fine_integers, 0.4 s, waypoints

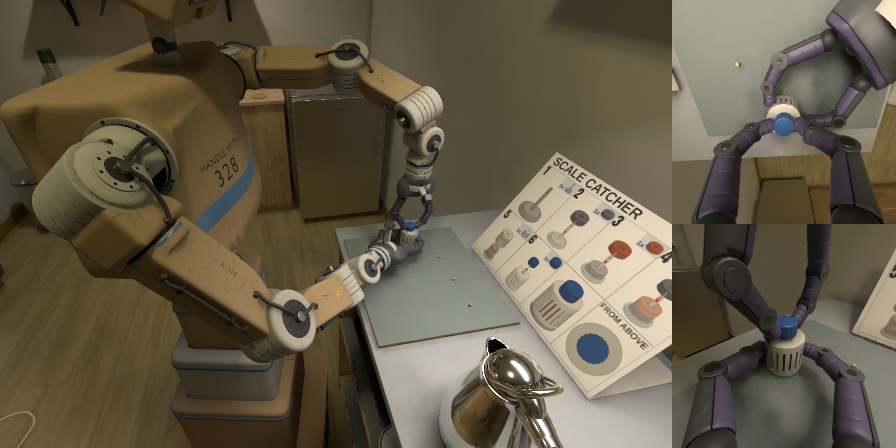R 477 117 39, 56 80 -21, 82 -57 0, 37, tips 0 -27 145, 0 27 146. L 481 121 74, 0 0 -100, -98 -20 0, 18, tips 0 18 145, 0 -17 146. Base. Camera 315 -620 623, -3 80 -60, 100 3 0
47738,11655,3896,-18385,-9557,-14894,3729,0,-2685,14542,0,2704,14592,48087,12114,7431,24284,-19916,43,1766,0,1766,14505,0,-1660,14595,0,0,0

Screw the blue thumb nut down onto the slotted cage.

47783,11670,3897,-18385,-9555,-14895,2258,0,-1102,14006,0,347,13773,47971,12123,7273,12125,-28973,33,310,0,-334,13465,0,1650,12899,0,0,-1
